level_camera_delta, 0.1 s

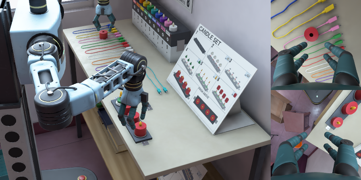R -6 854 1090, 0 100 0, 51 0 86, 43, tips 19 -30 131, 19 30 131, -19 30 132, -19 -30 131. L -164 935 1992, 0 100 -1, 100 0 -9, 44, tips 19 30 131, 19 -30 131, -19 -30 131, -19 30 131. Base. Camera 1015, 0 56 83, 100 0 0

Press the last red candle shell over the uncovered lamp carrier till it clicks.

R500500500500500500501i500500500m500500500r500500500 L491521535501500500499t500500500i500500500m500500500r500500500 B500500500
